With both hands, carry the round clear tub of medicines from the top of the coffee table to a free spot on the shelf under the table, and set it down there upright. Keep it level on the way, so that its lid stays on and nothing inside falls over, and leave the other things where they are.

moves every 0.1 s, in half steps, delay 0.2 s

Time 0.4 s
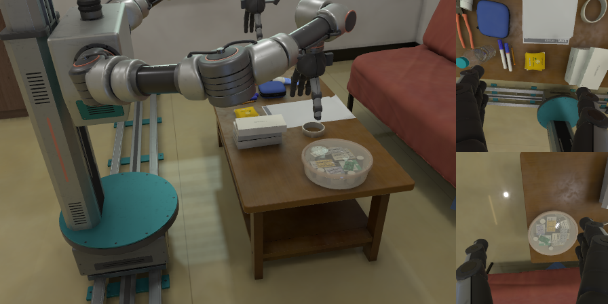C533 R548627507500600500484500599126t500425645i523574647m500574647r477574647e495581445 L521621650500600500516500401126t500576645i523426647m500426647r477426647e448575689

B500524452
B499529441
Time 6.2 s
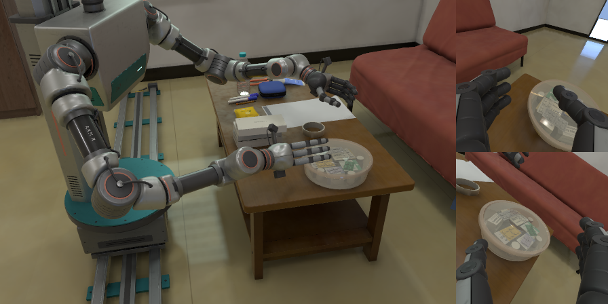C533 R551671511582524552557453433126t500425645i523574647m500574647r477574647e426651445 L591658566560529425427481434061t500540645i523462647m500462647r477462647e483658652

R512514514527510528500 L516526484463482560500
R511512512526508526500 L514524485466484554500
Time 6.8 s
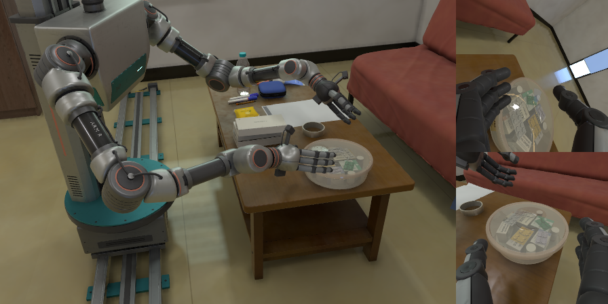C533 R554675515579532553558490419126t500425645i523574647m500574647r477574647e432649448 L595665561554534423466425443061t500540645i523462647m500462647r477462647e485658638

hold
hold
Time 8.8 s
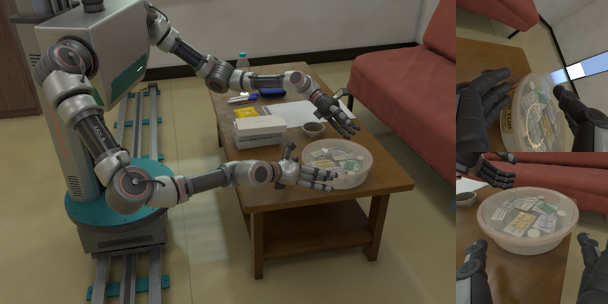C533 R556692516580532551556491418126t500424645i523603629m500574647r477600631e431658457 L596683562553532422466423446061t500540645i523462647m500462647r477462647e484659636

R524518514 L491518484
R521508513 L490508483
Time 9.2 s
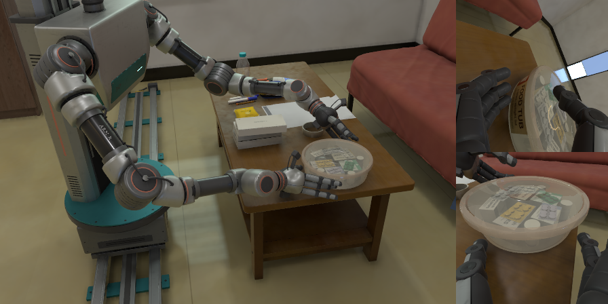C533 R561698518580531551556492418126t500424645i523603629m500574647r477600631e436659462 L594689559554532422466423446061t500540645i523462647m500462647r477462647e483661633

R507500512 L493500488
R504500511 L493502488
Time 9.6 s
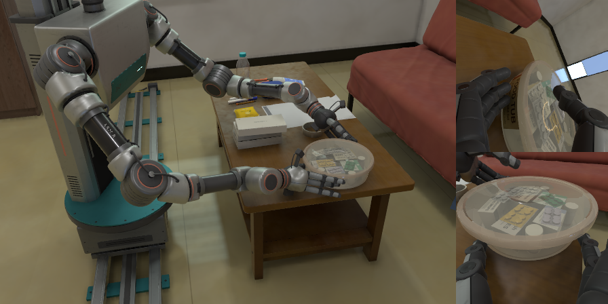C533 R563699521580532551556491418126t500424645i523603629m500574646r477600631e438659465 L593689556554532422466424445061t500540645i523462647m500462647r477460647e482662632

R503498505m500496502 Lr500505500
R503498505t500502501m500495502
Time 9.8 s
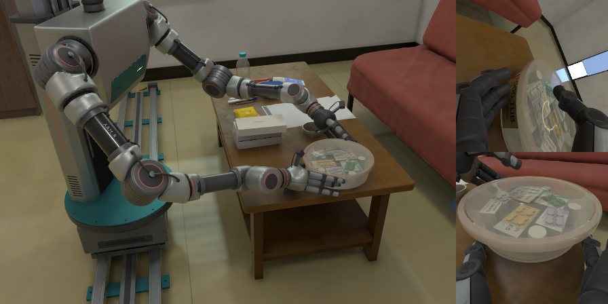C533 R563699522580532551556492418126t500423644i523603629m500578645r477600631e438659465 L592689555554532422466424445061t500540645i523462647m500462647r477458647e481662632

Rm500494503 L499502494r500507500
Rm500492503
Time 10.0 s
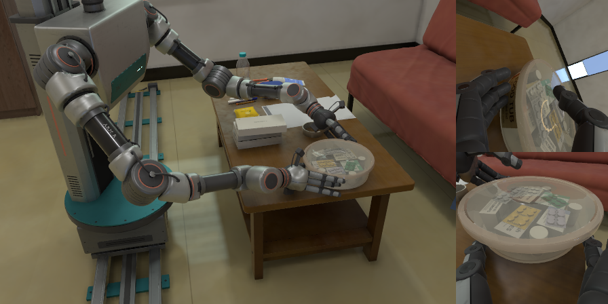C533 R563699522580532551556492417126t500423644i523603629m500579645r477600631e438659465 L592689555554532422466424445061t500540645i523462647m500462647r477458647e481662632

Rm500491503 Lr500508500
R500494504t500503501m500490504 L497496495r500508500
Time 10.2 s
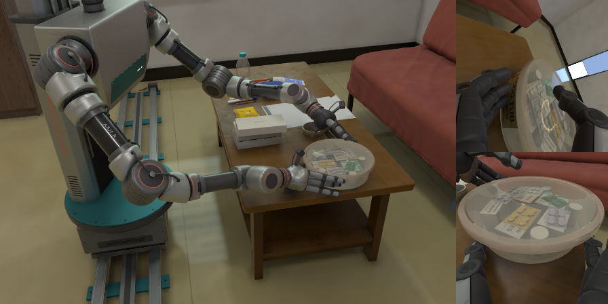C533 R563699522580532551556492417126t500423644i523603629m500578645r477600631e438659465 L593689555554532422466424445061t500540645i523462647m500462647r477458647e482662632

R497480504m500490504 L492484493r500509500
R489464501m500489504 L483466491r500510499
R472446495m500488505 L467446486r500511499
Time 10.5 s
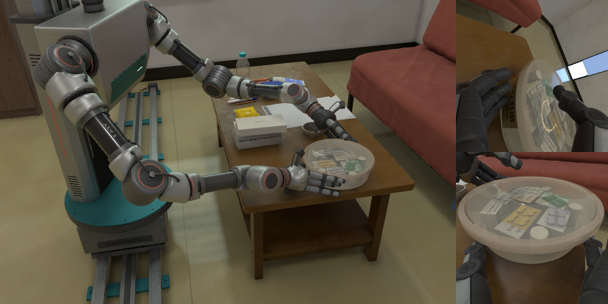C533 R563697522580532551556492417126t500423644i523603629m500578645r477600631e438659465 L592688555554532422466424445061t500540645i523462647m500462647r477457647e481662632

R453436490t500504502m500487505 L451436482r500512499
R438436487m500487505 L433436476r500513499
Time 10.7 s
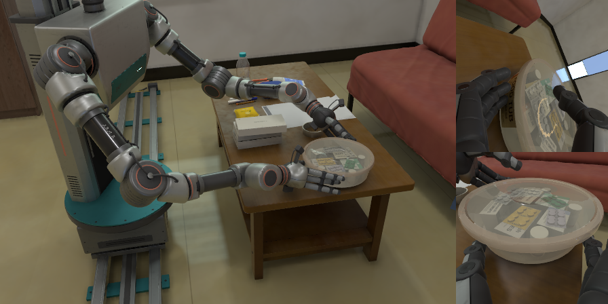C533 R561694521580532550555492417126t500423644i523603629m500578645r477600631e434659461 L590684554554533422466424445061t500540645i523462647m500462647r477457647e479665634

R426442482t500505502m500486505e442488438 L421442474
R418448480e438486439 L413448471496500500500r500514499
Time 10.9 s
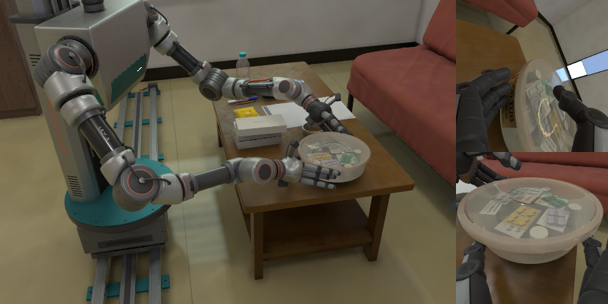C533 R555687519580532550555491417126t500423644i523603629m500577645r477600631e428659455 L584677553554533422466424444061t500540645i523462647m500462647r477458647e475668635

R413456480m500486505e430490445 L407456470r500514498
R410466482502496499500t500506503m500485505e425490453 L404466469496498500500r500514498
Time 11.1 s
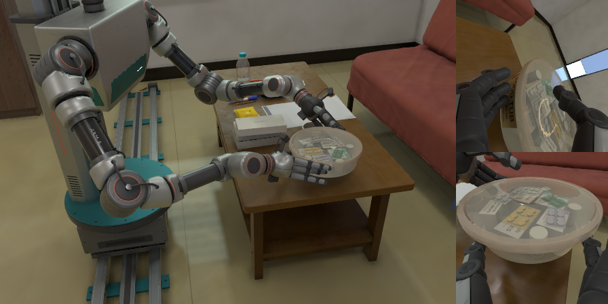C533 R546681517580532550555491417126t500422644i523603629m500577645r477600631e421658448 L576671550554533422466424444061t500540645i523462647m500462647r477459647e469673634

R409472480e421488457 L403472470
R407478481t500507503m500484505e418488461 L400478469496500500500r500514498
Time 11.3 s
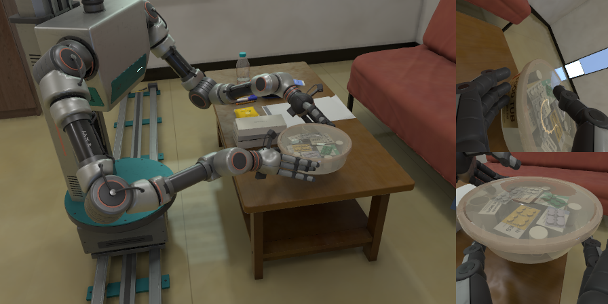C533 R536677514580532550555491417126t500423644i523603629m500577645r477600631e412657443 L566667548555532423466424444061t500540645i523462647m500462647r477460647e462677633

R405484482m500483505e415486463 L398486470496500500500
R405490482e413482469 L396490471496498500500r500514498
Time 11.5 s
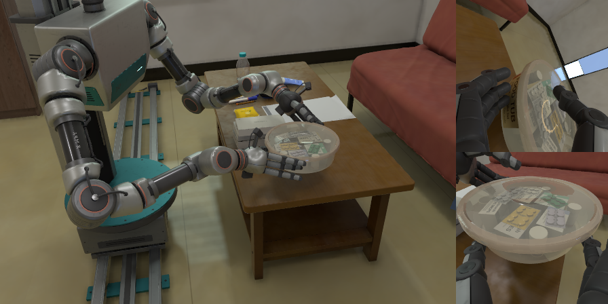C533 R523674511580532551556492417126t500423644i523603629m500577645r477600631e403656439 L553664545556532423466424444061t500540645i523462647m500462647r477460647e455681631

R403494483t500508503m500482506 L396494471r500514498
R404500485501496497500 L397500473e414524482
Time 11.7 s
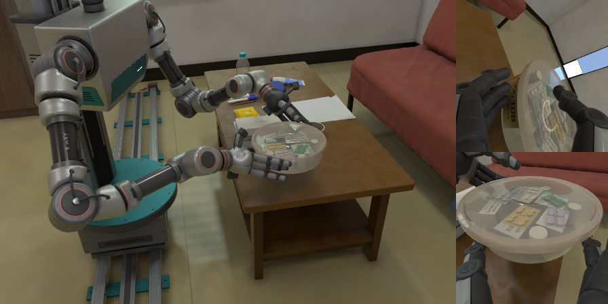C533 R515673509580532551556492417126t500423644i523603629m500576645r477600631e393654435 L544663543556531423466424444061t500540645i523462647m500462647r477460646e446685629

R405506487m500482506 L397506476496500500500r500515498e410520487
R405510490t500508503m500480506 L396510478494498501500e401518487
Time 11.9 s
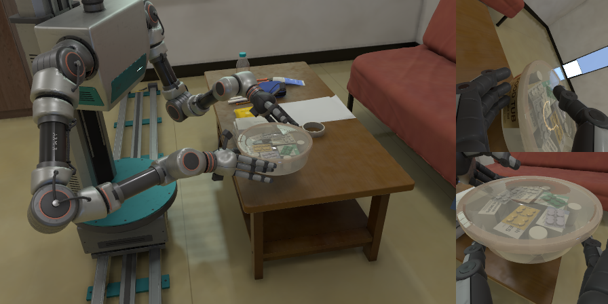C533 R504673507580532551556492418126t500423644i523603629m500577645r477600631e382652433 L533663541557531424466424444061t500540645i523462647m500462647r477460646e437687627

R402514493502498499500 L396514483e395512488
R404522497t500509504m500479507 L398522486496498500500e390506496
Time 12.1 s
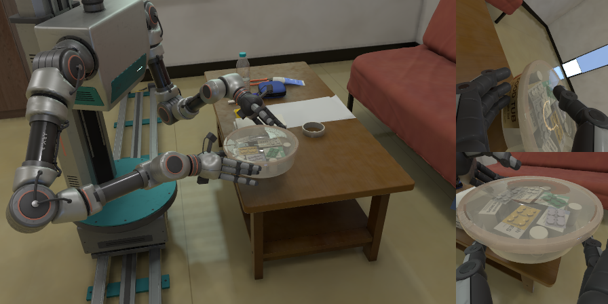C533 R494674505580532552557491418126t500423644i523603629m500577645r477600631e371649432 L523664539558530424466424444061t500540645i523462647m500462647r477461646e426689626

R407528502502498499500m500479507 L400528490r500515498
R410534507m500478507 L401534496
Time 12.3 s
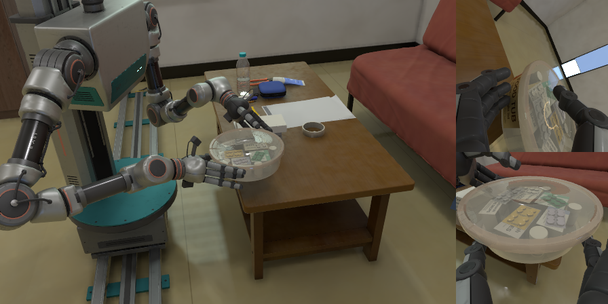C533 R483676504580531552557491418126t500423644i523603629m500577645r477600631e360648434 L512666538558529424467424445061t500540645i523462647m500462647r477461646e415690626

R411540513 L404540501495500503500r500515498
R417548519501496497500m500477507 L410548507495498503500e389478531
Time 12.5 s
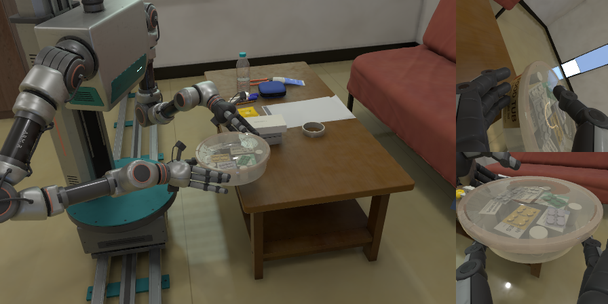C533 R472679503579531552557492418126t500423645i523603629m500577646r477601631e349646438 L501669538559529425467424444061t500540645i523462647m500462647r477461646e402689627

R422554525t500510503 L414554514e397474542
R428560531m500476507 L420562520496500500500r500516498e407470548
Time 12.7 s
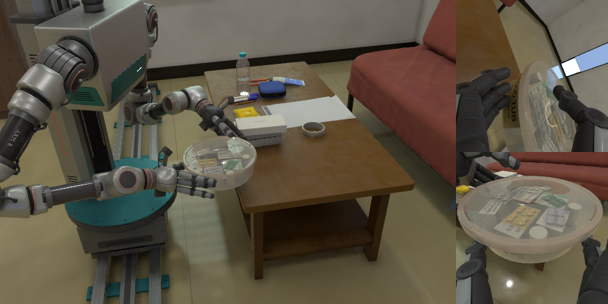C533 R463684504579531552557492418126t500423645i523603629m500577646r477601631e339646443 L492674539560529425467423445061t500540645i523462647m500462647r477461646e390687631

R435562539m500475507 L429564524e420468550
R447562541 L442562528e438470549
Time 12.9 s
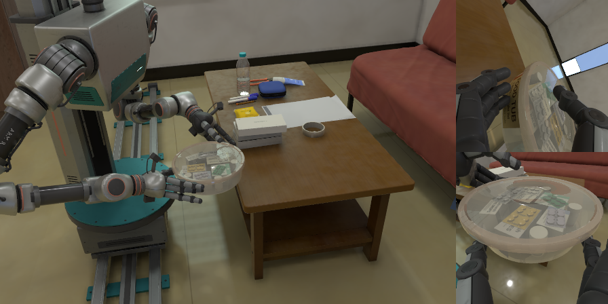C533 R454691507579530553557491419126t500424645i523603629m500577645r477601631e331647450 L483681542560529425468423444061t500540645i523462647m500462647r477461646e380684636

R460554539m500474507 L454556528e456476543
R475540533m500473507 L468542520e472484532
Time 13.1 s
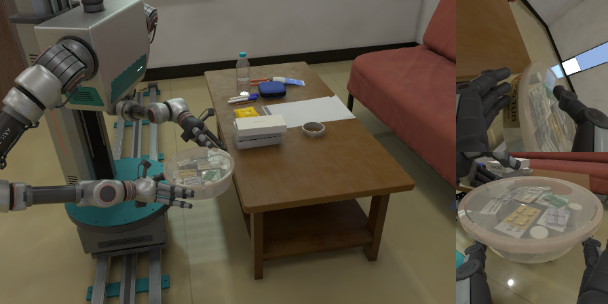C533 R447698511580530552557491418126t500424645i523603629m500577645r477601631e326649457 L476687545560528425467424445061t500540645i523462647m500462647r477461646e373680642

R486526524 L481528511e486490520
Rm500472508 L490514503e493496508
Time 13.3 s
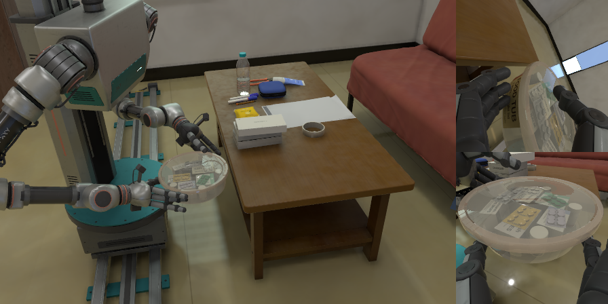C533 R443703514580530552557491418126t500424645i523603629m500577645r477601631e324650461 L472693549560528425467423445061t500540645i523462647m500462647r477461646e370679645

Lr500517498e498498501
R504498507m500471507
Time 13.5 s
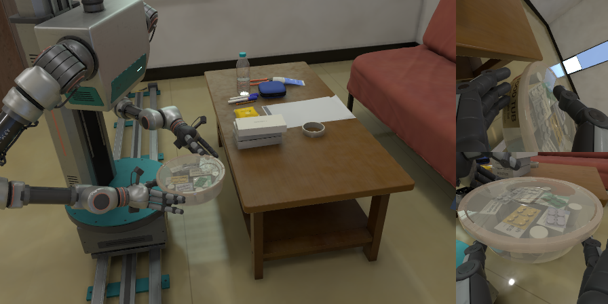C533 R442706515580530552557491418126t500424645i523603629m500577646r477601631e323651462 L471696550560528425467424445061t500540645i523462647m500462647r477461647e370678647

Rt500510504
R504500507 L496500493
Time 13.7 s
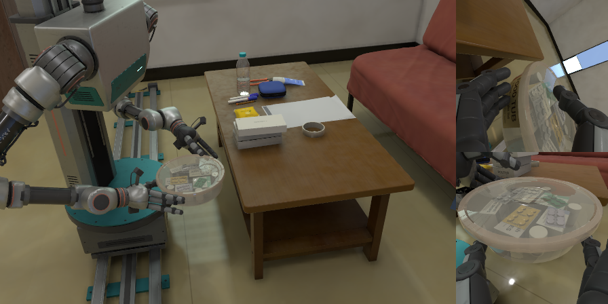C533 R442706515580530552557491418126t500424645i523603629m500576646r477601631e323651462 L470696550560528425467424445061t500540645i523462647m500462647r477461647e370678647

R504508507m500471507e506514494 L496510493r500518498e499512498
R504522507m500471507e506528494 L496524493e499528498
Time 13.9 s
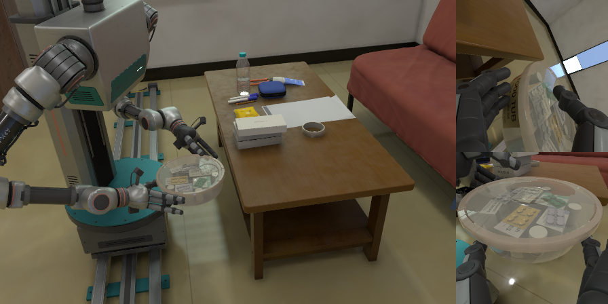C533 R442706515580530552557491418126t500424645i523603629m500576646r477601631e323651462 L470696550560528425467424445061t500540645i523462647m500462647r477461647e369678647

R504536507m500470507e508540493 L496538493e499538498
R504546507e509546495 L496548493e502540499
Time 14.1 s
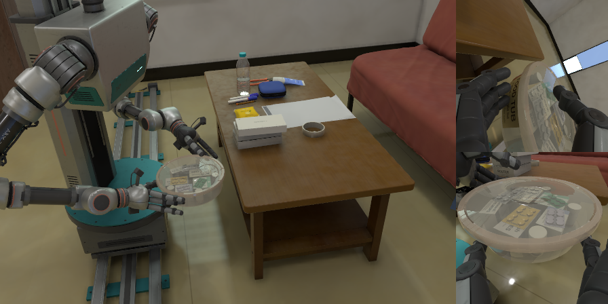C533 R442709515580531552557491418126t500424645i523603629m500576646r477601631e323654462 L470699550560528425467424444061t500540645i523462647m500462647r477460647e369681647

R504546507e508546498 L496548493e502540499
R504540507m500469507e507544496 L497542495r500519497e501540497
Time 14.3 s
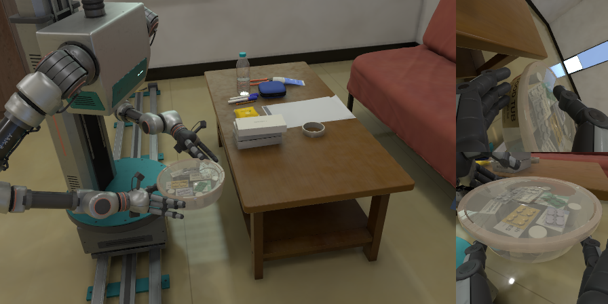C533 R442713515580531552557491418126t500424645i523603629m500576646r477601631e324658463 L470703550560528425467424444061t500540645i523462647m500462647r477460647e370685647

R504538507e508542493 L496538493r500520497e499540498
R504536507e507540492 L496536493e501540497
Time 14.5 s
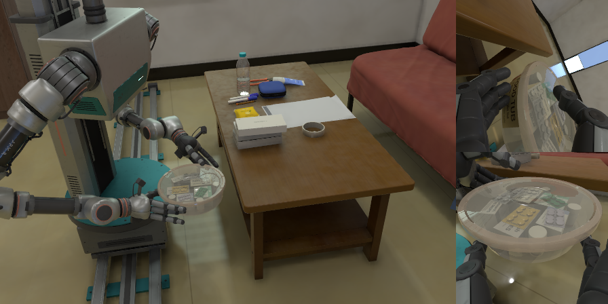C533 R442718515580530552557491418126t500424645i523603629m500575646r477601631e324663463 L470708550560528425467424444061t500540645i523462647m500462647r477460647e370689647

R504536507m500469507e506540494 L496538493e501540497
R504536507m500468507e506542494 L496536493r500520497e501540497
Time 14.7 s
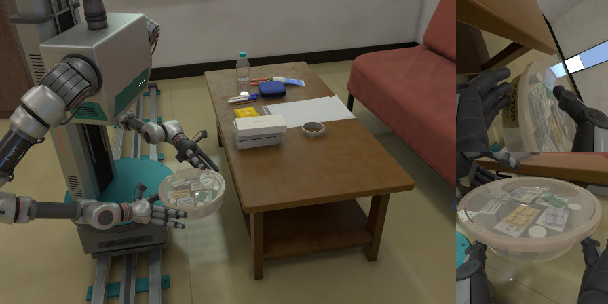C533 R442722515580530552557491418126t500424645i523603629m500575646r477601631e324667463 L470712550560528425467424444061t500540645i523462647m500462647r477460647e370694647

R504532507t500511504e505540493 L496534493e501540497
R504522507e505534488 L496524493e499538498
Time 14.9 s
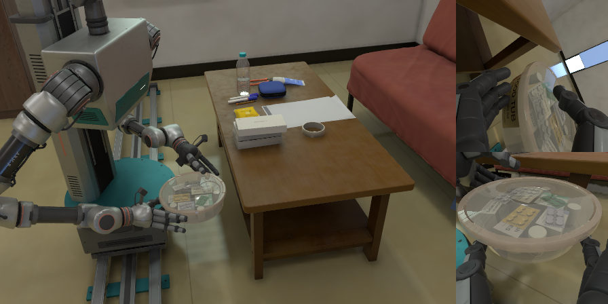C533 R442727516580530552557491418126t500424645i523603629m500575646r477601631e324672463 L470717551560528425467424444061t500540645i523462647m500462647r477460647e370698647

R504508507 L496510493r500521497e499522498
Le501506497
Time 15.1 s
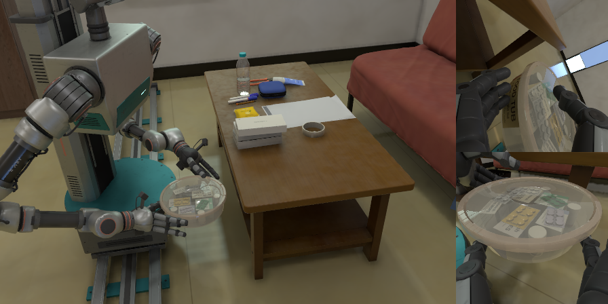C533 R442730515580530552557491418126t500424645i523603629m500575646r477601631e323676462 L470720551560528425467424444061t500540645i523462647m500462647r477460647e369703647

Rm500467508 Lr500521496
Rt500512505
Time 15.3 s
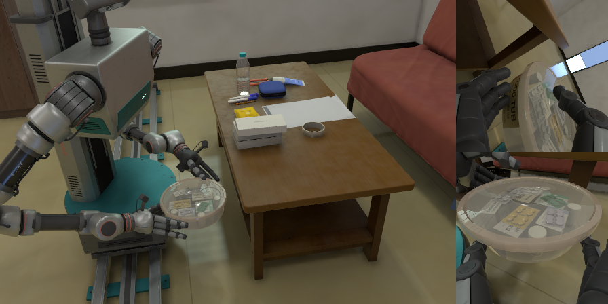C533 R442731515580530552557491418126t500424645i523603629m500575646r477601631e323676462 L470721551560528425467424444061t500540645i523462647m500462647r477461647e369703647

Lr500521496
R505500509 L496502493
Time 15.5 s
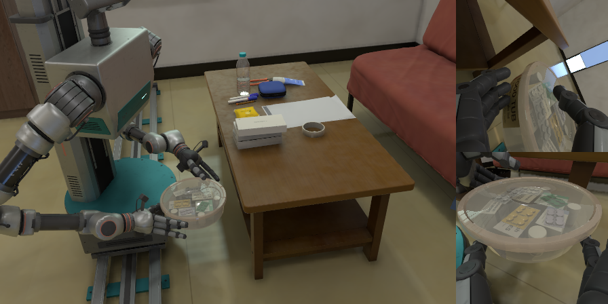C533 R442731515580530552557491418126t500424645i523603629m500575646r477601631e323676462 L470721551560528426467424444061t500540645i523462647m500462647r477461647e369703647

R507512512m500466507 L497512499496496505500
R511524519502494499500t500512504 L501526506496492505500
R521540529502492499500 L507542517497488504500
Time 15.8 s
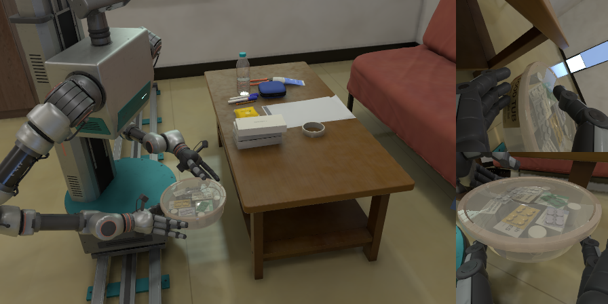C533 R442731516580531552557491418126t500424645i523603629m500575646r477601631e324677463 L471721551561528426467424444061t500540645i523462647m500462647r477461647e369703646

R531554538500490500500 L516556528498484505500
R542558545500490500500 L524560535498480505500
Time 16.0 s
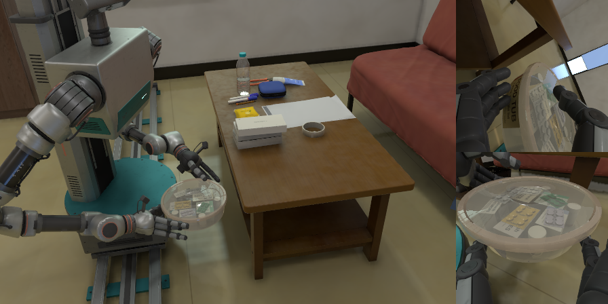C533 R444736518579530554559492419126t500424645i523603629m500575646r477601631e327680463 L472726554564529429471424442061t500540645i523462647m500462647r477462646e366702644

R552556551500490500500 L534560540498480505500
R560550553500488500500m500466507 L542554543498482505500
